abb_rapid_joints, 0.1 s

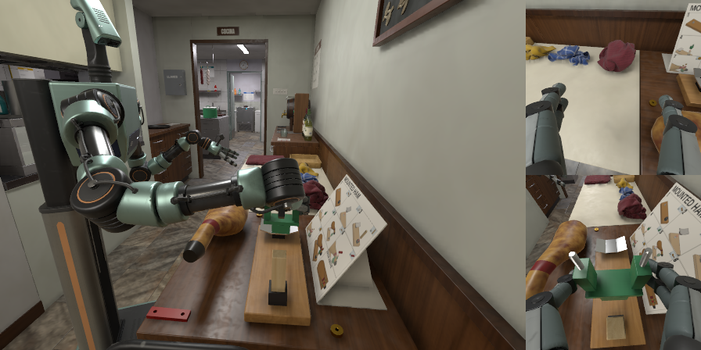R joints 21 59 72 109 -90 14, 532 -449 280, 33 75 -57, 91 -41 0, 87, tips 0 -54 146, 12 51 147, -12 51 147. L joints -3 12 132 17 -69 83, 547 220 250, 84 -18 -51, -25 -96 -7, 126, tips 0 75 145, 12 -74 147, -12 -74 147. Torso joints 725. Base. Camera 290 -1002 556, 30 90 -30, 95 -31 1
T_ROB_R: MoveAbsJ [21.1,59.3,71.7,109.2,-89.7,13.9], vmax, fine, tool0;
T_ROB_R: g_MoveTo 87.5;
T_ROB_R: Set_thumb [0.0,-53.9,145.6];
T_ROB_R: Set_index [11.5,50.6,146.9];
T_ROB_R: Set_middle [-11.5,50.7,146.8];
T_ROB_L: MoveAbsJ [-2.9,11.8,131.9,17.2,-68.9,83.4], vmax, fine, tool0;
T_ROB_L: g_MoveTo 126.1;
T_ROB_L: Set_thumb [0.0,75.1,145.5];
T_ROB_L: Set_index [11.5,-74.1,146.5];
T_ROB_L: Set_middle [-11.5,-74.1,146.5];
Set_torso [725.1];
Set_base [0.0,0.0,0.0];

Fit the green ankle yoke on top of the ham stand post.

T_ROB_R: MoveAbsJ [24.4,61.1,62.2,109.5,-96.7,6.8], vmax, fine, tool0;
T_ROB_R: g_MoveTo 73.0;
T_ROB_R: Set_thumb [0.0,-17.5,141.1];
T_ROB_R: Set_index [11.5,21.6,144.0];
T_ROB_R: Set_middle [-11.5,20.6,143.8];
T_ROB_L: MoveAbsJ [-2.9,11.9,131.9,17.3,-68.8,83.4], vmax, fine, tool0;
